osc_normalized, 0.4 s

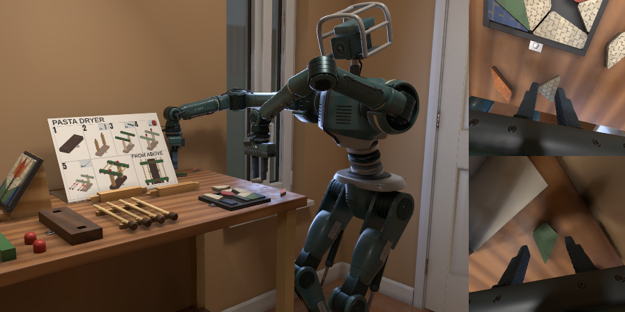R 567 -450 49, -1 -1 -100, -26 -97 1, 58. L 394 -65 59, 0 0 -100, 24 -97 0, 28. Base. Camera 1240 1273 405, -48 -86 -17, -87 48 0

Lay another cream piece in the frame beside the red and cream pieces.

[0.000, 0.000, 0.000, 0.000, 0.000, 0.000, -0.05, 0.529, 0.030, 0.055, 0.001, -0.003, -0.035, 0.67, 0.000, 0.000, 0.000]
